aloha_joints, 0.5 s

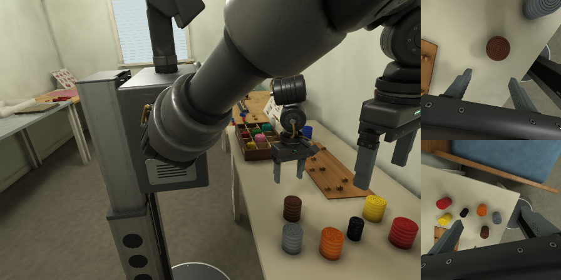R joints 150 46 -129 119 -79 37 -143, 420 -360 342, 0 0 -100, -90 -43 0, 110. L joints 108 -9 -108 106 -65 12 122, 399 -45 129, 0 0 -100, -99 -14 0, 70. Torso joints 714. Base. Camera 110 -680 571, 6 91 -41, 99 -10 -7
[1.881, -0.150, -1.888, 1.844, -1.139, 0.201, 2.126, 0.63, 2.612, 0.805, -2.260, 2.081, -1.382, 0.643, -2.496, 1.00, 0.714, 0.000, 0.000, 0.000]

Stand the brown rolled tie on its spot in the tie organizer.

[1.830, -0.282, -1.917, 1.676, -1.132, 0.202, 2.035, 0.63, 2.613, 0.807, -2.260, 2.083, -1.382, 0.643, -2.495, 1.00, 0.714, 0.000, 0.000, 0.000]
